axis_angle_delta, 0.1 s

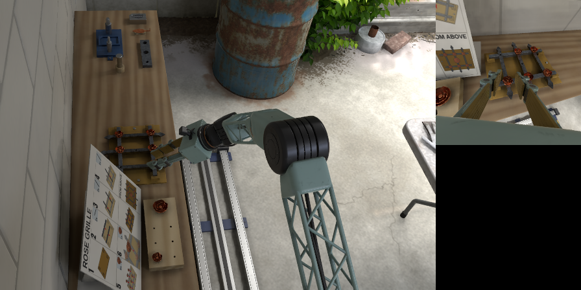R 1013 338 812, 25 66 -71, 94 -35 0, 43. Base. Camera -32 452 2185, 61 -20 -77, -17 -98 11

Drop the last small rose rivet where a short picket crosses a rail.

position: -1.5 0.1 1.3; rotation: -0.65 0.66 0.37 0.2
